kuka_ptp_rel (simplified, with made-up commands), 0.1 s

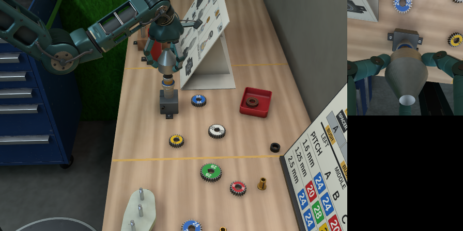R joints 2 29 84 27 -83 140, 584 33 183, 0 0 -100, -75 -67 0, 52, tips 0 -32 151, 31 18 152, -30 17 152. Torso joints 841. Base. Camera 182 -833 858, 32 66 -68, 89 -46 -3

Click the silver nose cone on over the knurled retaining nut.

GRIP(37.2)
